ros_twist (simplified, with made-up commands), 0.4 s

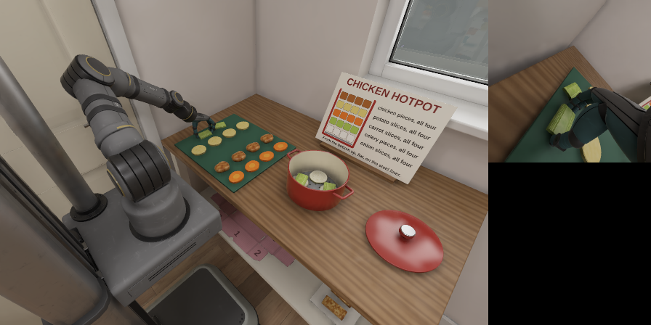R 426 329 20, 0 -1 -100, 100 -10 0, 52, tips 13 7 105, 18 72 106, 3 72 105. Base. Camera -33 -431 625, 49 56 -67, 72 -69 -4

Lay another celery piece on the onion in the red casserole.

twist: {linear: {x: 0.001, y: 0.000, z: 0.037}, angular: {x: 0.00, y: 0.00, z: 0.00}}
gripper: {position: 0.036}
thumb: {thumb_x: 0.000, thumb_y: 0.003, thumb_z: 0.000}
index: {index_x: -0.001, index_y: -0.003, index_z: 0.000}
middle: {middle_x: 0.000, middle_y: 0.000, middle_z: 0.000}
cmd_vel: {linear: {x: 0.000, y: 0.000}, angular: {z: 0.000}}
